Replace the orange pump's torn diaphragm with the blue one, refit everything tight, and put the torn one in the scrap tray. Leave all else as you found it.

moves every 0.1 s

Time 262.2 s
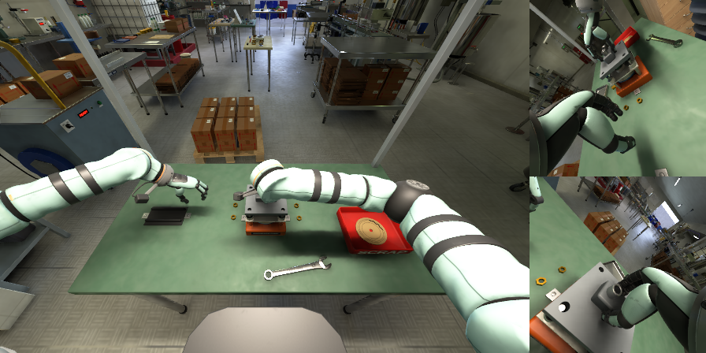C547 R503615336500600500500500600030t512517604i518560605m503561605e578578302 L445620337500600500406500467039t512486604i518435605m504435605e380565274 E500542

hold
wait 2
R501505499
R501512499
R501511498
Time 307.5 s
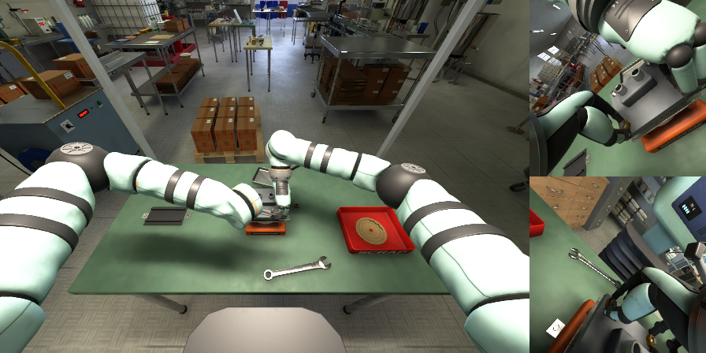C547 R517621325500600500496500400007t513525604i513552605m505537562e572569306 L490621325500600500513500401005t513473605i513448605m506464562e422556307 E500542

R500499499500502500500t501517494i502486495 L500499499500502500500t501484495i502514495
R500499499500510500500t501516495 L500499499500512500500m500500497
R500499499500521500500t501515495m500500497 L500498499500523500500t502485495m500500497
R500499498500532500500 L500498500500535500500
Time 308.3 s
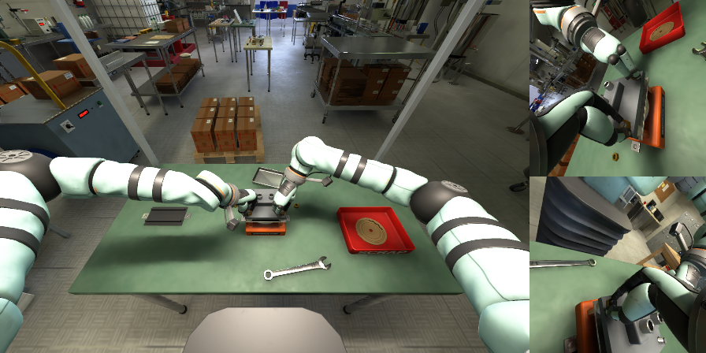C547 R516621325501600500419500442005t511526604i513550604m505537556e590575299 L491621326500600500425500434004t514473604i513448605m506463555e404555299 E500542

R500499498500546501500 L501499499499540499500
R500499499501546501500e528506482 L501499498500535499500
R500499499501546500500t504515495m500500498 L501499497501532500500m500499499
R500499499500545500500 L501499497501533501500
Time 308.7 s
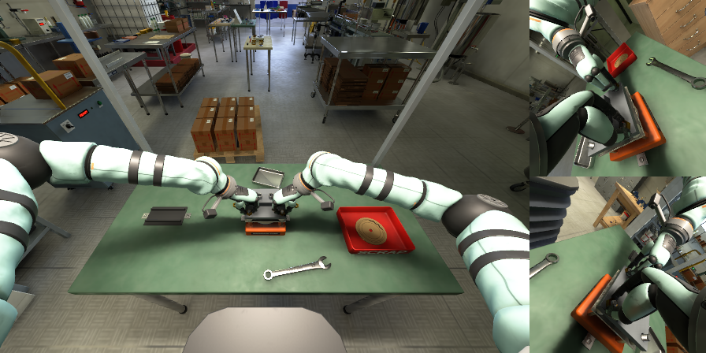C547 R516621325501600500400501509005t512527604i513551605m505537554e603576292 L491621326500600501402500481004t513472604i514448605m506463553e405547299 E500542

R500499499500544501500 L500499497500536500500
R501499500501542500500e505506494 L500499497499542500500
R501498500501541500500 L500499498499548500500
R501498500501543500500 L500499498500551500500
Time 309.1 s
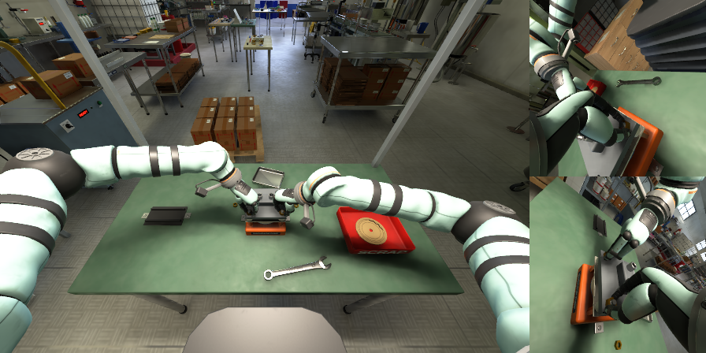C547 R516621325500600500426500567005t513527604i513551605m505537553e606578289 L491621325500600500411500546004t512472604i514448605m506462553e410556302 E500542

R501498499500544500500 L500499498500552500500
R500498498500545500500 L499499498500552500500t503486495e543505515
R500498498501545500500 L499499498500550500500
R500499498501542499500 L499499498501546500500
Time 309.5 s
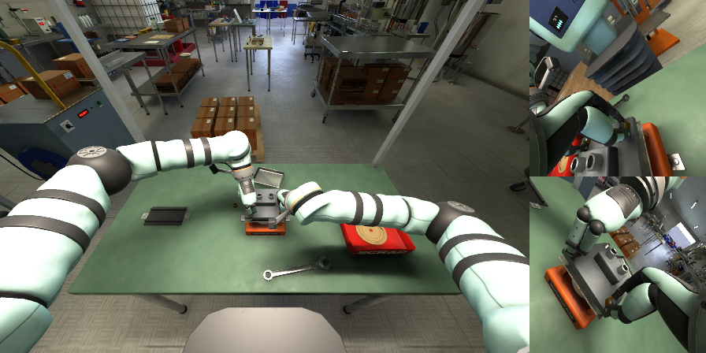C547 R516621325499600500485500599005t514527604i513551605m505537553e596583292 L491621325501600499469501595005t513472604i514448605m506462553e426559307 E500542

R500499498500536499500 L499499498501540501500
R499498498500521499500 L499499498501524501500
hold
hold
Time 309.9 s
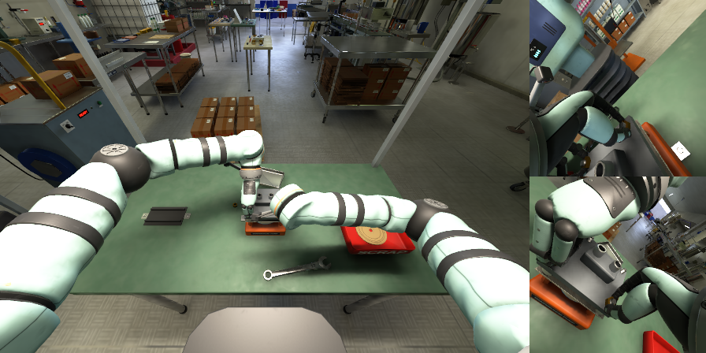C547 R516621325500600500511500599005t514527604i513552605m505537553e588585295 L491621325501600500498500600005t513473604i514448605m506462553e435559309 E500542

R500498498500500500500
Rt502510497i502490497 Lt502489496i501510496
Rt500503499i500496499 Lt501496499i500504499
R500498498500498500500t500499500i500501500 L498499499500498501500t500501500i500499500
R499498498500490500500t500499500 L498499499500488501500t500501500i500498500
R499498499500480500500t500498500i500501500 L499498499500476500500t500502500i500498500e483499497
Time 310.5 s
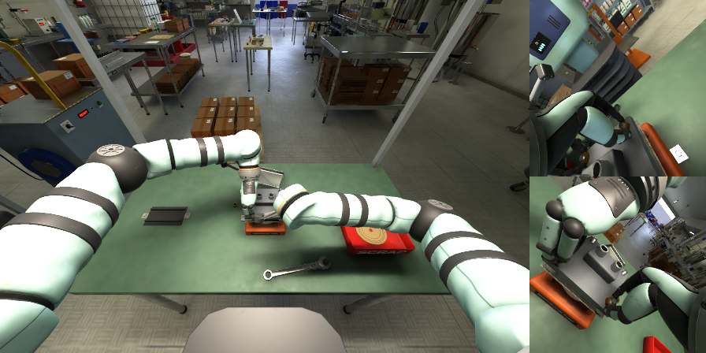C547 R516621325500600500500500600007t514526604i513554605m505537553e589585295 L490621325500600500485500599008t513475604i514446605m506462553e434559309 E500542

R499497499499469500500t500497500i500502500 L499498499500463500500t501502500i501498500
R500497499499460500500 L499498499500454500500t501503500i501497500
R500498499500456500500 L500498498500449500500i500498500e458498488
R500498500500455500500i500500499 L500497498500448500500t500502500m500500502
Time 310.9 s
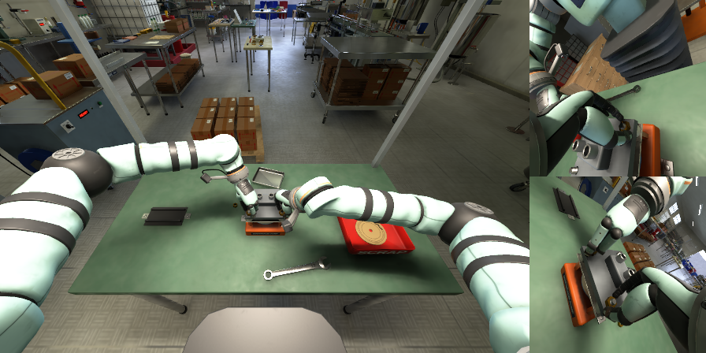C547 R516621325501600500443501582011t514523604i513556605m505537553e601581290 L491621325499600500425499566012t513478604i515444605m506462553e419558305 E500542

R499498500500455501500 L500498498501448499500i499500500m500501505
R499498499499456501500m500499503e509488498 L500498498501448499500i499500500m500501506e471482487
R500499498499458500500t499499500i500501500m500500505 L500498499500452499500i499500500m499501506
R500499498499458500500i500501501m500500506 L500499500500457499500
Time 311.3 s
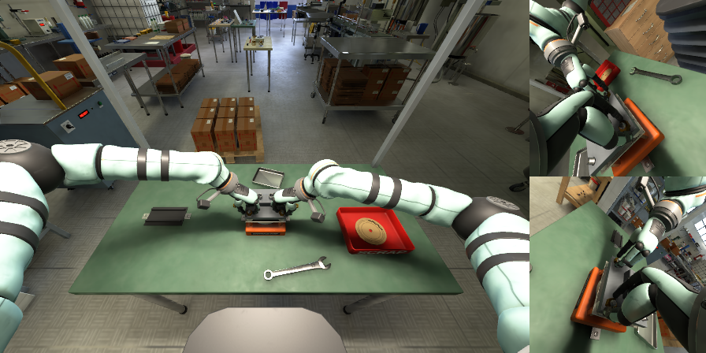C547 R516621325501600500404501529011t513523604i513556605m505537556e606575290 L490621326499600500400499496012t513478604i513444605m505464560e406550300 E500542

R500500499499456501500m500500503e488500510 L500499500500463499500m500500503
R500499499500455501500m500500502 L500499499500468500500
R501500499500458500500m500500502 L500500498500469500500i499500500
R501500499500464500500 L499500499500470500500i499499500
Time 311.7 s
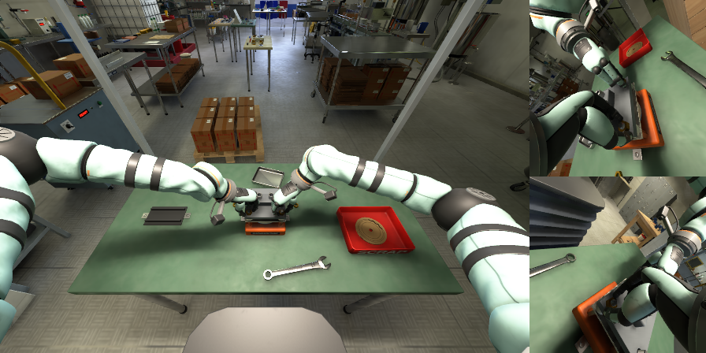C547 R516620325500600500406500466012t513523604i513557605m505537560e599575295 L490621325500600499414499449012t513478604i513444605m506464562e405544300 E500542

R500500498500478500500m500500502 L498500500501481499500
Rm500500502 L499500500501493500500
hold
R501500499
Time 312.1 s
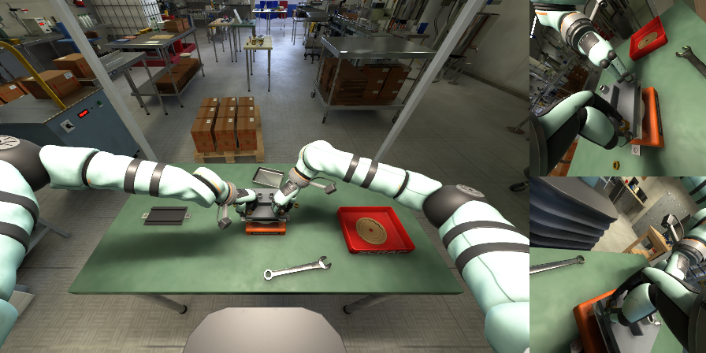C547 R516620325499600500411499454011t513523604i513557605m505536562e596575297 L490621325500600500421500439012t513478604i513444605m506464562e404548299 E500542

hold
hold
Rt500504501i500495500m500500501 Lt499495500i500504500
hold
Rt500504500i500494500
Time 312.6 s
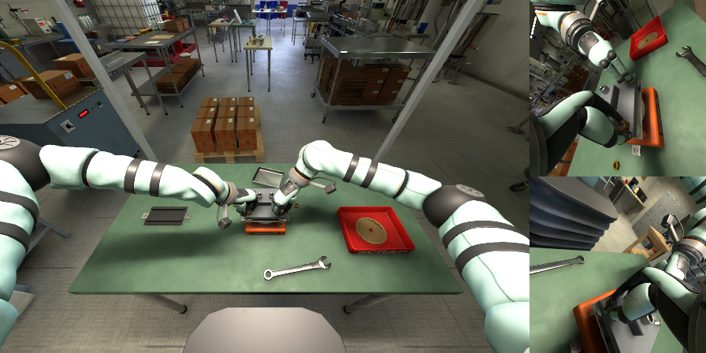C547 R516620325499600500411499454008t513525605i513554606m505536562e595575297 L490621325500600500421500439008t512475605i512445605m506464562e404548299 E500542

Rt500502499i500497499
Rt500507498i501493498m500500499 Lt501492498i501508498m500500499
Rt501512496i502488496m500500497 Lt501491497i501509497m500500497
Rt501516495i502485495 Lt502490497i502511497
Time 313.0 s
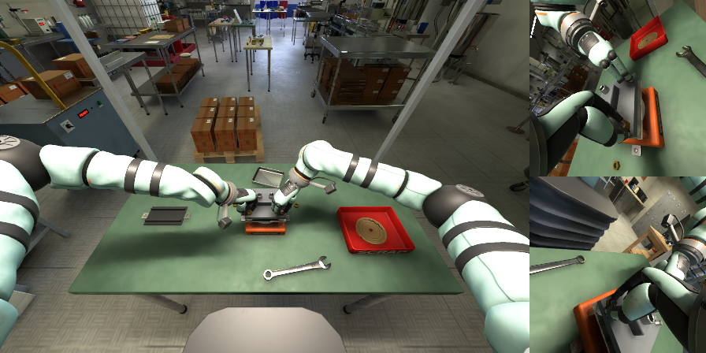C547 R516620325499600500411499454005t513526604i513551605m506537561e595575297 L490621325500600500421500439005t512472604i513447605m506464560e404548299 E500542

R500499499500502499500t501515495m500500497 L500500499500502500500t501491497i502511497m500500497
R500499499500510499500t501516495i503485495m500500497 L500499499500508500500t501490497i502512497m500500497
R500499499501518500500 L500499499500514500500t501488496i502512496
R500499498501523500500m500500497 L500500499500519500500t501487496i502513496m500500497
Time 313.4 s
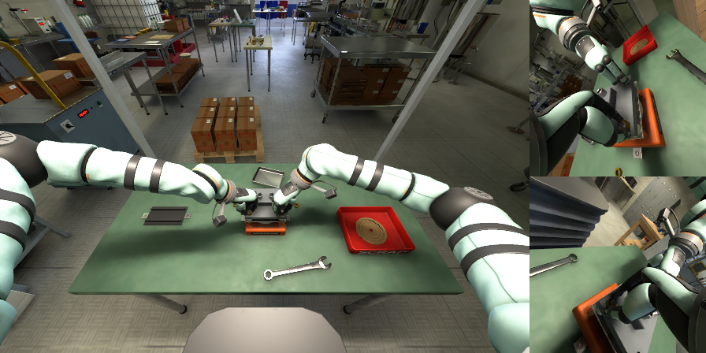C547 R516620325500600500404500472004t512527604i514551605m506537558e598575295 L490621325500600500412501452004t513472604i513448605m506463557e405546299 E500542

R500499498500524500500 L500500499500522500500t501486496i502515495
R500499499500524500500 L500499499500523501500
R500499499500524500500t506516495m500500498 L500499498500523501500t501486495m500500498e506499503
R500499499501524500500 L500500498500523500500
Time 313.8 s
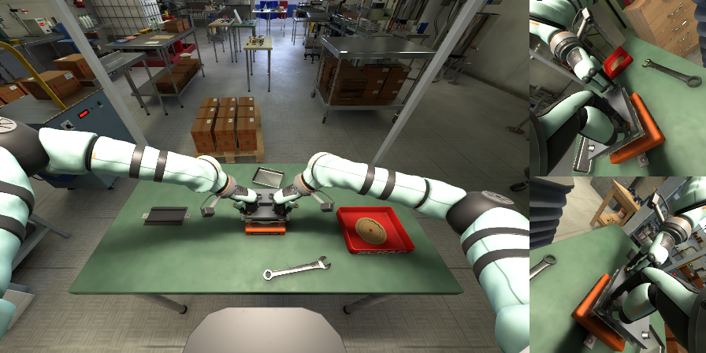C547 R516621325500600500400500509004t510527604i515551605m506537555e603574292 L490621326500600500401500485004t514472604i513447605m506463555e407541301 E500542

R500499499501524500500 L500500498500523500500
R500499499500524500500m500501498 L500499498500524500500m500499499
R501499500500524500500 L500499498499524500500
R501499500500524500500 L500500498500523500500
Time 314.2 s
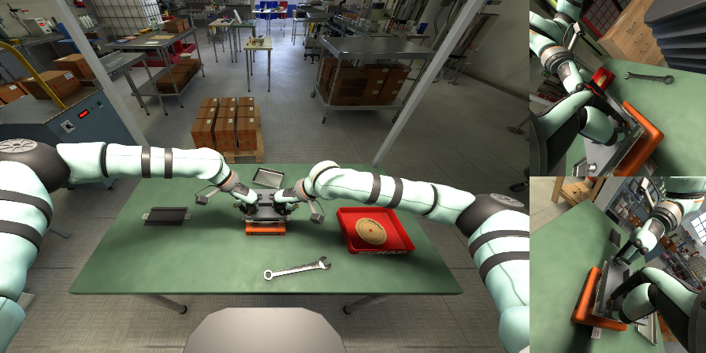C547 R516621325500600500410500544004t510527604i515551605m506538553e606574290 L490621325500600500402500521004t514471604i513447605m506463553e407551301 E500542

R501499499501524500500t507516495 L500500498500523500500t499486495i503516494m500499499
R501499499501525500500 L500500498500523500500
R501499500500525500500t508515495i500486494 L500499499500523500500e515507507
R501499499500524500500 L500500499501524501500
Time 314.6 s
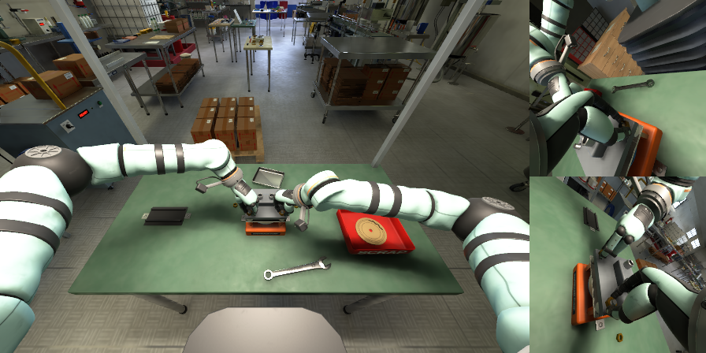C547 R516621325500600500432500574005t511527604i514552605m506538553e605576290 L491621325501600499415501553005t515472604i513447605m506462553e412555303 E500542

R501499498500523500500 L500500499501522501500
R501499499500514500500 L500499498500513500500
hold
R500499498500501500500 Lt497486495
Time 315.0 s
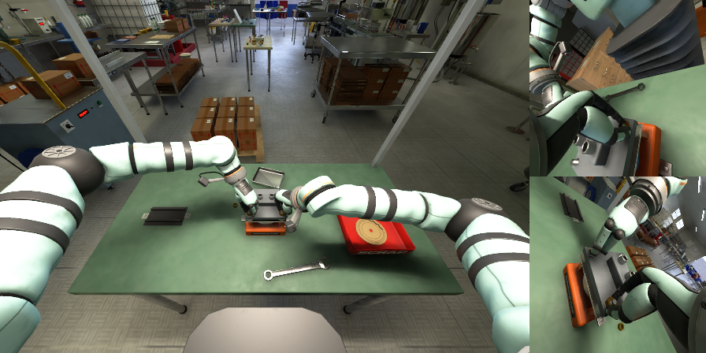C547 R516621325500600500445500584005t512527604i513552605m506538553e603578290 L491621325501600499425501566005t515472604i513447605m506462552e416557305 E500542

hold
hold
hold
Rt508515495i502485495
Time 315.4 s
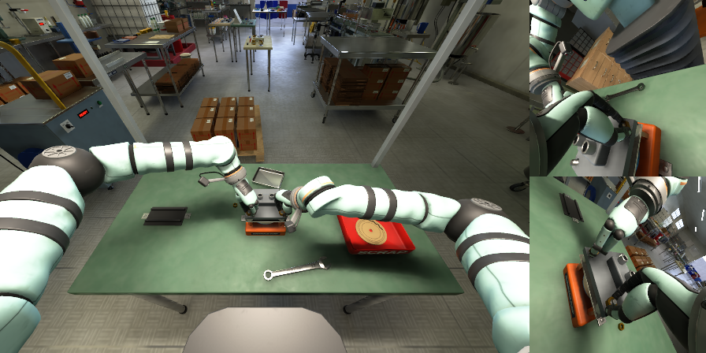C547 R516621325500600500446500584005t512527604i513552605m506538553e603578290 L491621325501600499425501566005t515472604i513448605m506462552e416557305 E500542

Rt507512496i502488496 Lt496489496i502513496
Rt502505499i500495499 Lt499496499i501505499
Rt499500500i500501500 L499499499t501500500i500499500
Rt500499500i500501500 Lt501501500i500499500
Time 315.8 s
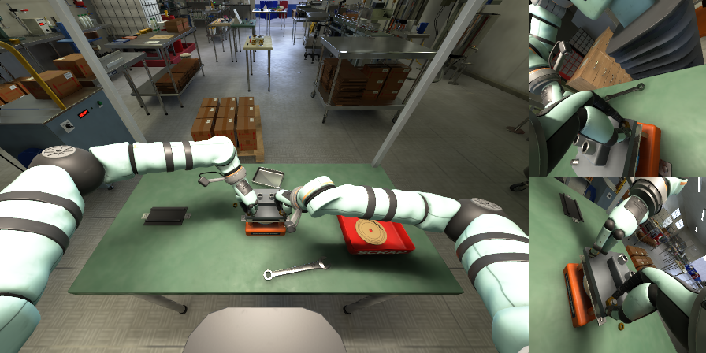C547 R516621325500600500446500584007t511526604i513554606m506538553e603578291 L490621325501600500425501566007t515473604i513446605m506462552e416557305 E500542

Rt500498500i500501500 Lt500502500i500498500
R501498499t501497500i500502500 L500499499t500502500i500498500
R500497499t500496500i500503500 L500497499t500503500i500497500
R500497499
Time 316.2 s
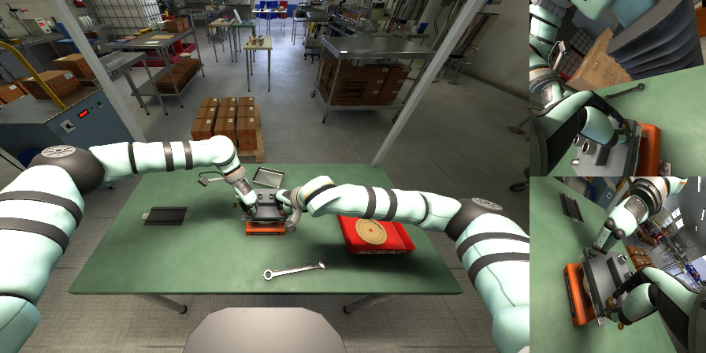C547 R516620325500600500446500584012t512523604i513557606m506538553e603578291 L490621325501600500425501566011t515476604i513443605m506462552e416557305 E500542

Lt499503500i500499500m500501503
Rt501499500m500499504 Lm500501505
Rt501499500m500498506 Lt498502500
Rm500499506 Lm499500505
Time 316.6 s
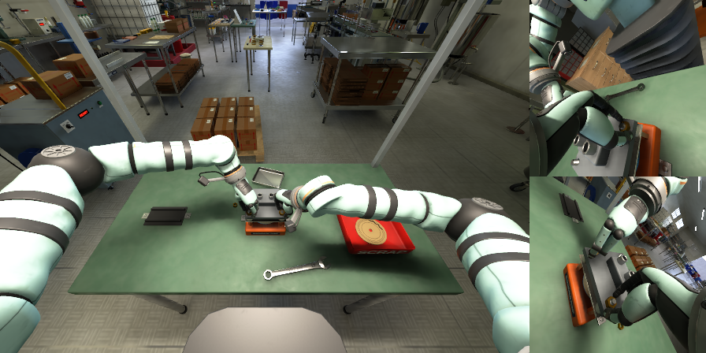C547 R516620325500600500446500584013t512522604i513557606m506536557e603578291 L490621325501600500425501566013t514478604i513443605m506463557e416557305 E500542

Rm500500503 Lm499500502
Rm500500502 Lm500500502
Rm500500502 Lm500500502
hold
Rm500500502 Lm500500502e500512499
L500499499500501501500e498528495
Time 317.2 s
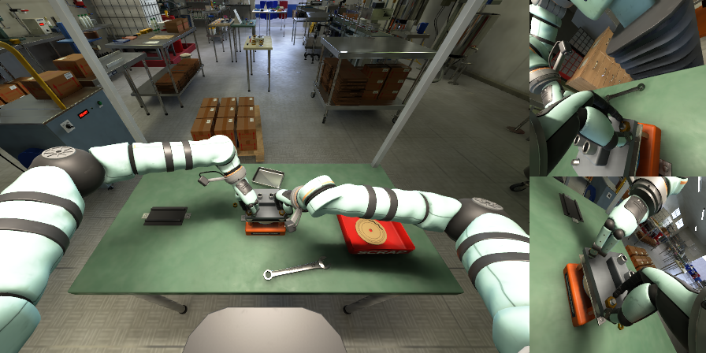C547 R516620325500600500446500584013t512521604i513558606m506536561e603578291 L490620325501600500425501566013t513479604i513443605m505463561e416558305 E500542

L500499499e499536493
Rm500501501 Lm500500501e501537492
Le504537491
Le507536490
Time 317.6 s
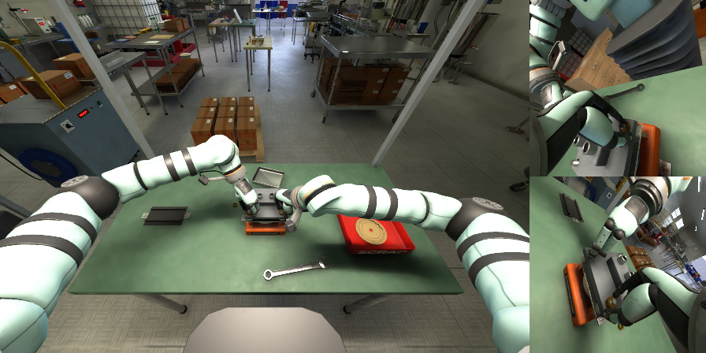C547 R517620324500600500446500584013t512521604i513558606m506536562e603578291 L490620325500600499426500567013t513479604i513443605m505463562e416574301 E500542

Le510535489
Le509524492
hold
hold
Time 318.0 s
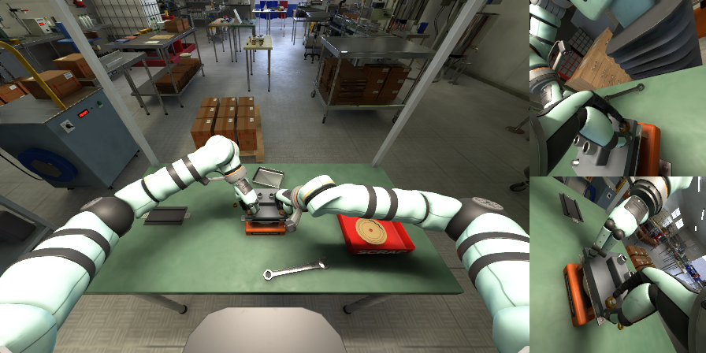C547 R516620325500600500446500584013t512521604i513558606m506537562e603578291 L490620325500600500425500567013t513479604i513443605m505463562e419584298 E500542

R500497499 L499497499
R501487500 L498487500
R504479504500497499500 L496479503500497500500
R514485515499482499500e514486495 L486484515501484500500
